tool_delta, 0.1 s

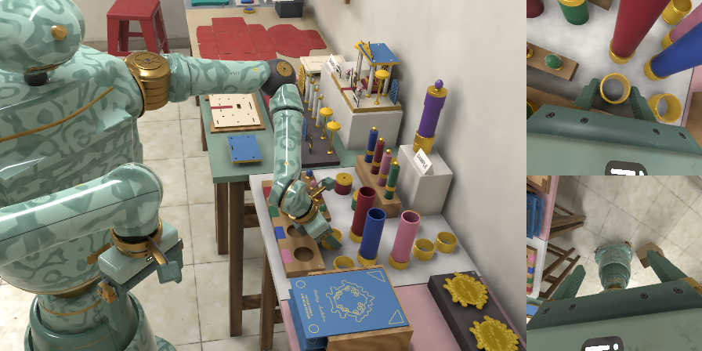R -156 657 528, 0 100 0, -62 0 -78, 110. L 199 916 938, 57 80 19, 34 -1 -94, 56. Base. Camera 941, 2 61 79, 100 -4 0

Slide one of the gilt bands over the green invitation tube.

R500500500 L501500500500500500484 B500500500
